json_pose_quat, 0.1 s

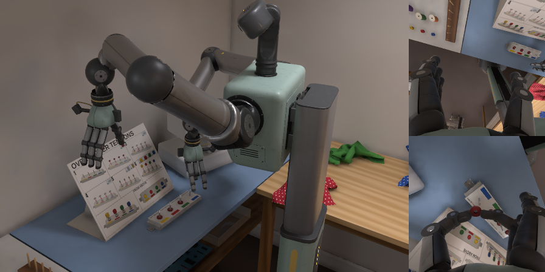R 355 -125 107, 0 0 -100, -69 72 0, 14, tips 0 -18 129, 23 83 143, 0 13 130, -23 87 141. L 410 341 427, 0 0 -100, 0 -100 0, 126, tips 0 76 145, 23 -74 147, 0 -74 147, -23 -74 147. Base. Camera -312 1330 1047, 35 -83 -43, -92 -40 2
{"right": {"position": [0.355, -0.125, 0.107], "rotation": [0.002, -0.374, 0.927, -0.001], "gripper": 0.014, "thumb": [0.000, -0.018, 0.129], "index": [0.023, 0.083, 0.143], "middle": [0.000, 0.013, 0.130], "ring": [-0.023, 0.087, 0.141]}, "left": {"position": [0.410, 0.341, 0.427], "rotation": [0.000, 1.000, 0.000, -0.001], "gripper": 0.126, "thumb": [0.000, 0.076, 0.145], "index": [0.023, -0.074, 0.147], "middle": [0.000, -0.074, 0.147], "ring": [-0.023, -0.074, 0.147]}, "base": [0.000, 0.000, 0.000]}

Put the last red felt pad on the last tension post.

{"right": {"position": [0.357, -0.111, 0.083], "rotation": [0.004, -0.374, 0.927, 0.002], "gripper": 0.000, "thumb": [0.000, -0.015, 0.127], "middle": [0.000, 0.009, 0.128], "ring": [-0.023, 0.092, 0.137]}}
